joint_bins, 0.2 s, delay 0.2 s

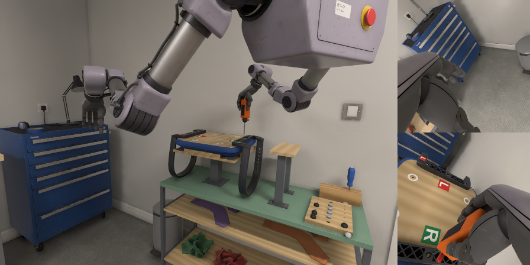R joints 39 16 84 24 -88 -12, 643 -358 1192, -2 0 -100, 97 22 -2, 35, tips 21 22 124, 23 73 126, 5 71 125, -13 69 121, -32 66 109. L joints 24 24 90 24 -77 0, 592 425 1121, 0 0 -100, -100 0 0, 96, tips 15 12 123, 26 -105 124, 5 -106 125, -16 -106 122, -40 -102 103. Torso joints 668. Base. Camera -350 486 1263, 86 -47 -17, -48 -88 2

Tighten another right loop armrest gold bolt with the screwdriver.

124 127 130 127 131 126 52 128 128 128 128 128 128 128 128 128 128 128 128 128 128 128 128 128 128 128 128 128 255 128 128 128 128 128 128 128 128 128 128 128 128 128 128 128 128 128 128 128
